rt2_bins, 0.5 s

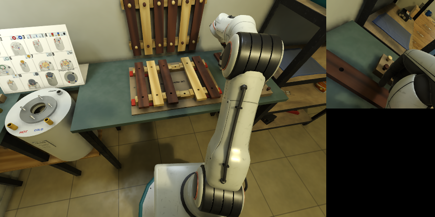R 721 -262 33, 0 -1 -100, 17 -99 1, 35, tips 21 28 177, 21 107 178, 9 62 105, -14 57 94, -30 55 84. Camera 14 153 604, 58 -2 -82, -3 -100 0

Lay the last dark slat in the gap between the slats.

0 128 131 125 128 128 128 194 128 128 128 128 126 127 128 128 128 128 128 128 128 128 128
